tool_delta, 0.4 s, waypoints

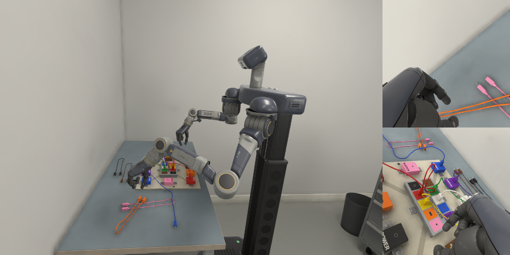R -30 519 1403, 9 99 -10, -76 0 -65, 13, tips 15 27 124, 15 67 125, 6 44 74, -10 40 66, -21 39 60. L -214 520 822, 0 100 0, 100 0 7, 11, tips 15 -29 124, 15 -66 126, 6 -44 74, -10 -40 66, -22 -39 60. Base. Camera 1485, 1 27 96, 100 -5 0

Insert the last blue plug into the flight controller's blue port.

R499500500500500500499t500500500i500500500m500499499r500500500l500500500 L500499500500500500499t500500500i499500499m500501499r500500500l500500500 B494533499
